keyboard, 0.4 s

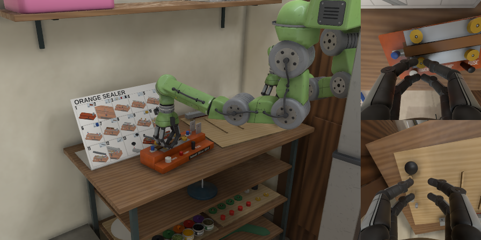R 468 581 1647, 0 100 0, -93 0 -36, 28, tips 18 -22 146, 18 22 146, -18 22 147, -18 -22 147. L -59 628 1254, -1 100 0, 82 0 57, 8, tips 18 11 145, 18 -13 146, -18 -7 144, -18 8 144. Base. Camera 716, 0 38 92, 100 1 0

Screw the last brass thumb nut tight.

L> s1 e1 x2 thumb 0 3 2 index 0 -3 1 middle 0 -5 2 ring 0 5 2
